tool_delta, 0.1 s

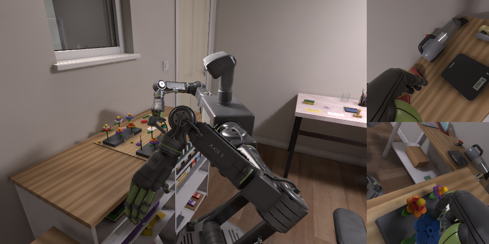R -126 511 1190, 1 100 -1, 2 -1 -100, 25, tips 16 20 106, 17 75 107, 6 45 62, -10 43 56, -22 42 51. L -82 400 421, 0 100 0, 70 0 72, 96, tips 15 12 123, 21 -106 124, 4 -106 125, -13 -107 122, -28 -104 102. Base. Camera 637, 0 40 92, 100 -1 0

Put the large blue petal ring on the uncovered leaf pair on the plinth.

R499500502499499500485t500506499i500494498m500500500r500499500l501499501 L500500500500500500500 B500500500
